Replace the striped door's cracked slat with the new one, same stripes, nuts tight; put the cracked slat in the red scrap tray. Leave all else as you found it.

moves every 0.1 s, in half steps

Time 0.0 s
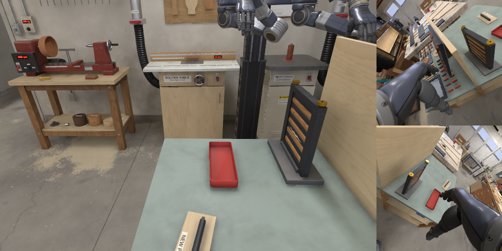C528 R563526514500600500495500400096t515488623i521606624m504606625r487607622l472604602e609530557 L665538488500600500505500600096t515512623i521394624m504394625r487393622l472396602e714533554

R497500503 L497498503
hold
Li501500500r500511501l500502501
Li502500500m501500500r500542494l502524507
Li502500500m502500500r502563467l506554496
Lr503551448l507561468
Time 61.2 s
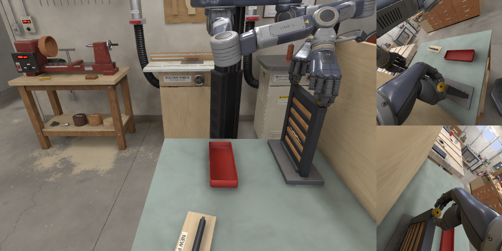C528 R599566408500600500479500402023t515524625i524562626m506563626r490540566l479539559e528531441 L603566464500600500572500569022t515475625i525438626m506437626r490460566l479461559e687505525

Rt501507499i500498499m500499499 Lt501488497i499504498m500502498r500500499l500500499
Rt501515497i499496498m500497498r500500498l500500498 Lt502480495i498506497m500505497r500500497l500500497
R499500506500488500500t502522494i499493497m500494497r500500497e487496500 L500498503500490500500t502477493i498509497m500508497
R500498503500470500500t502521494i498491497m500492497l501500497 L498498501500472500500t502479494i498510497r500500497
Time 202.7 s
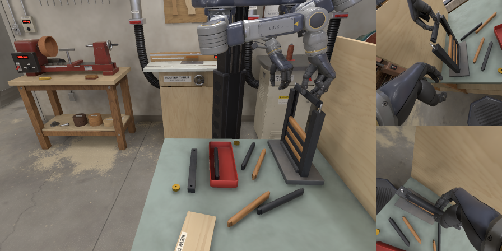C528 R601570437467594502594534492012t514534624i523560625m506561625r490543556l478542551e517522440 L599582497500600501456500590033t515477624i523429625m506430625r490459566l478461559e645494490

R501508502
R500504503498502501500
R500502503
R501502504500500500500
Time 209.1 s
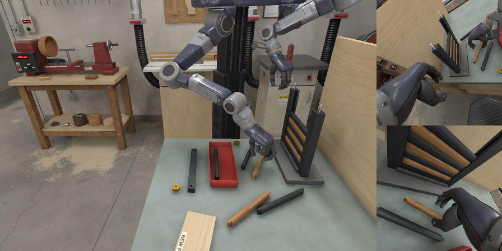C528 R566632432500600500587500451036t514521624i524572626m506572625r490541566l479539559e481564487 L599582497500600501456500590033t515477624i523429625m506430625r490459566l478461559e645494490

R501532502500498500500t501505500i500494500
R503536503i500494500m500496500
R503530503t500504500i500494500m500496500
R503518503t500504500i500494500m500496500
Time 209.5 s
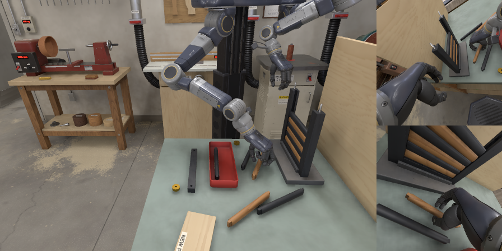C528 R567639432500600500588500452025t515526624i524565626m506567625r490541566l479539559e482566487 L599582497500600501456500590033t515477624i523429625m506430625r490459566l478461559e645494490

Rt500504500i500494500m500496500
Rt500504500i500494500m500496500
Rt500504500i500494499m500496500
Rt500499500i500498499m500496500
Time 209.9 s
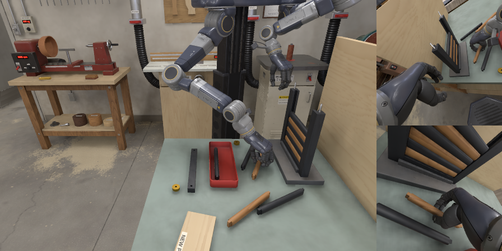C528 R567640432500600500588500452016t515530625i524559626m506562625r490541566l479539559e483566487 L599582497500600501456500590033t515477624i523429625m506430625r490459566l478461559e645494490

Rm500496500
Rm500496501
Rm500495500
Rt500506499i499499500m500499499
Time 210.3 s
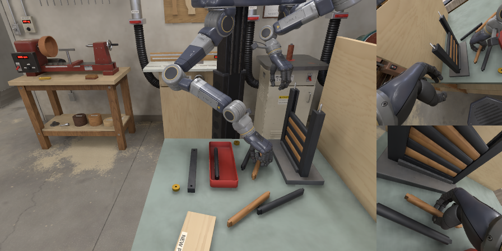C528 R567640432500600500588500452015t515528625i524558625m506558626r490541566l479539559e483566487 L599582497500600501456500590033t515477624i523429625m506430625r490459566l478461559e645494490

Rt501514497i499495499m500497497r500500497l500500498
Rt502521494i498492498m499493496
Rt502520493i498491496m499491495l500500497
Rt502520493i498489496m499489495r500500497
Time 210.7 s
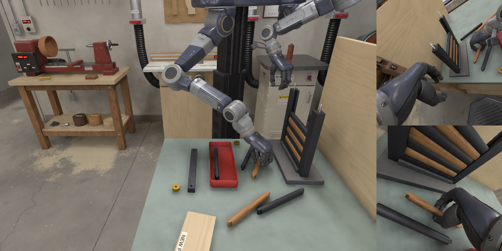C528 R567640432500600500588500452012t515532624i523558625m506559625r490541564l479539557e483566487 L599582497500600501456500590033t515477624i523429625m506430625r490459566l478461559e645494490

Rl501501498
Rr500500497l501501498
Rt501519494r499500497l500501498
hold
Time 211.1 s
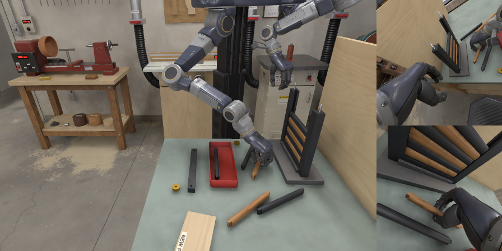C528 R567640432500600500588500452012t515531624i524558625m506558625r490541560l479540554e483566487 L599582497500600501456500590033t515477624i523429625m506430625r490459566l478461559e645494490

R500494503r500501497l500500498
R500478503
R501456502t502520493r500501498l500501498
R501430502
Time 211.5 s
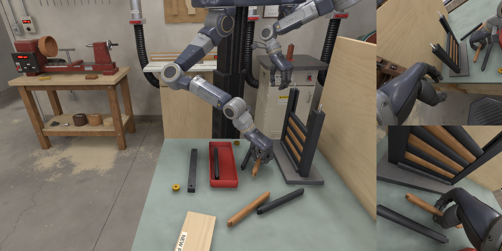C528 R567635432501600500588500452012t515531624i524558625m506558625r490541558l479541552e481565487 L599582497500600501456500590033t515477624i523429625m506430625r490459566l478461559e645494490

R500408503r499501498
R501396504
R503394503
R503392503e482458471
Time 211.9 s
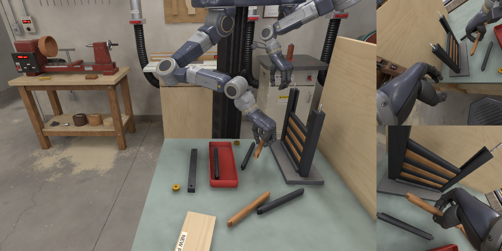C528 R567614432500600500587500451012t515531624i524558625m506558625r490542556l478541551e477559485 L599582497500600501456500590033t515477624i523429625m506430625r490459566l478461559e645494490

R501392502e484452467
R501392502
R503392503
R504392505
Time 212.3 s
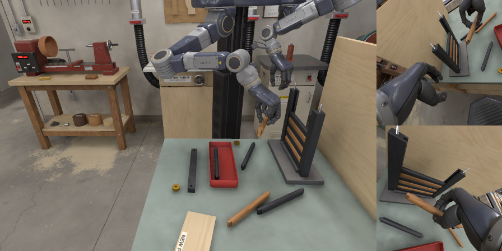C528 R567590432500600500587500452012t515531624i524558625m506558625r490542556l478541551e474549478 L599582497500600501456500590033t515477624i523429625m506430625r490459566l478461559e645494490

R504392505500498500500e495440463
R511394504500496503500
R521396504502494506500
R538406505505488509500
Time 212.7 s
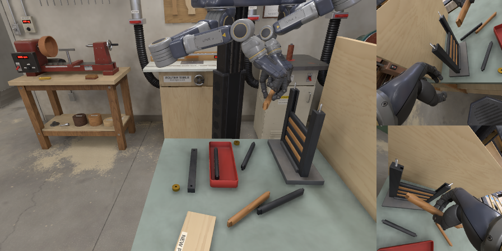C528 R568567432498600500589502454012t515531624i524558625m506558625r490542556l478541551e475535468 L599582497500600501456500590033t515477624i523429625m506430625r490459566l478461559e645494490

R553420509504484512500e555426422
R568444512504478517500e576424418
R580464513505474522500
R587482512506472521500
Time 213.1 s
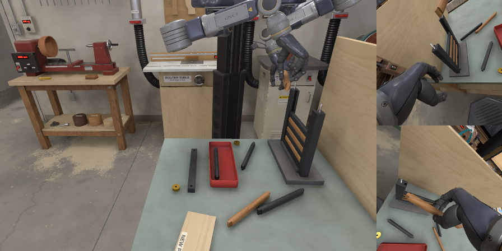C528 R582554434485599503594515469012t515531624i524558625m506558625r490542556l478541551e491520451 L599582497500600501456500590033t515477624i523429625m506430625r490459566l478461559e645494490

R587496512506472521500
R575512514505476519500
R564526513504480517500e583486472
R546548509502486512500
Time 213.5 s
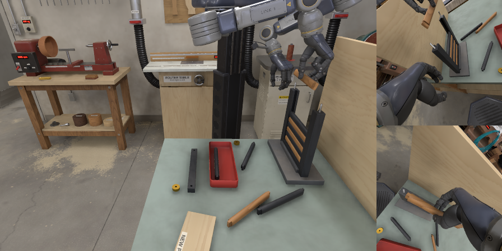C528 R598556436470595503594530488012t515531624i524558625m506558625r490542556l478541551e513515441 L599582497500600501456500590033t515477624i523429625m506430625r490459566l478461559e645494490

R528562506501490507500
R514558504
R505544503500498500500
R500522503
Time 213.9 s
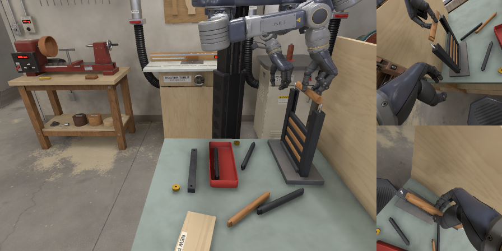C528 R602568437466594502594534492012t515531624i524558625m506558625r490542556l478541551e518520440 L599582497500600501456500590033t515477624i523429625m506430625r490459566l478461559e645494490

R500506503
hold
hold
hold
R501502502501502502500
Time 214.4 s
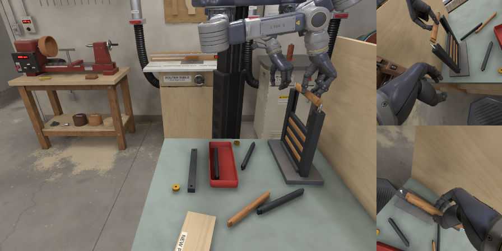C528 R602569437466594502594534492012t515531624i524558625m506558625r490542556l478541551e518521440 L599582497500600501456500590033t515477624i523429625m506430625r490459566l478461559e645494490

R503508500
R501510502501502502500
R500506503
R500504503t501519494i498489496m500491496r500501500l500500499
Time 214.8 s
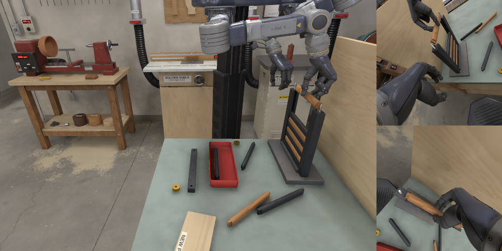C528 R602571436466594504593535491012t515531624i524558625m506558625r490542556l478541551e519522440 L599582497500600501456500590033t515477624i523429625m506430625r490459566l478461559e645494490

R501502504
R499502506e497494500
R499502508
R501500507503500500500
